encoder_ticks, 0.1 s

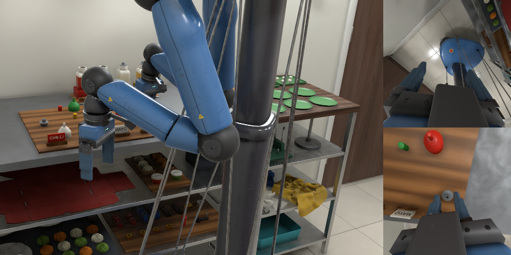R joints 25 -15 124 0 -99 0, 347 -338 68, 16 -7 -98, -42 -91 0, 32. L joints 0 -33 145 0 -112 0, 222 216 114, 0 0 -100, 0 -100 0, 94. Torso joints 753. Base. Camera -330 1157 673, 29 -88 -38, -94 -34 7
2330,1878,3463,2049,919,2047,32,2049,1672,3699,2048,773,2047,94,753,0,0,2048

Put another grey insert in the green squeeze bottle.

2327,1874,3451,2049,935,2049,32,2049,1672,3699,2048,773,2047,94,753,0,0,2048
